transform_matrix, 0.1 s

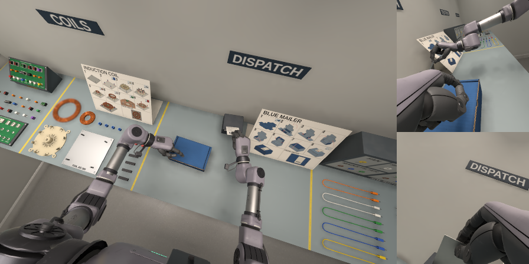R 543 -86 1008, 72 35 -59, 61 8 79, 0, tips 15 41 124, 21 53 125, 5 54 125, -12 42 56, -28 39 52. L 335 202 999, -28 -28 -92, -44 89 -14, 0, tips 32 -78 95, 26 -110 121, 5 -40 64, -11 -37 58, -27 -36 55. Base. Camera 213 16 1785, 35 10 -93, 28 -96 0
right matrix: -0.324 0.610 0.723 0.543 0.932 0.076 0.353 -0.086 0.160 0.789 -0.593 1.008; gripper: 0.000; thumb: 0.015 0.041 0.124; index: 0.021 0.053 0.125; middle: 0.005 0.054 0.125; ring: -0.012 0.042 0.056; little: -0.028 0.039 0.052
left matrix: -0.855 -0.435 -0.281 0.335 -0.360 0.889 -0.282 0.202 0.373 -0.140 -0.917 0.999; gripper: 0.000; thumb: 0.032 -0.078 0.095; index: 0.026 -0.110 0.121; middle: 0.005 -0.040 0.064; ring: -0.011 -0.037 0.058; little: -0.027 -0.036 0.055
base: 0.000 0.000 0.000

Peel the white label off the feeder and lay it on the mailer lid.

right matrix: -0.390 0.592 0.705 0.509 0.905 0.108 0.411 -0.072 0.167 0.799 -0.578 1.026; thumb: 0.016 0.048 0.122; index: 0.021 0.048 0.123; middle: 0.005 0.051 0.123; ring: -0.012 0.043 0.056; little: -0.027 0.040 0.051
left matrix: -0.856 -0.435 -0.280 0.336 -0.360 0.889 -0.281 0.202 0.372 -0.140 -0.918 0.999; little: -0.027 -0.035 0.055
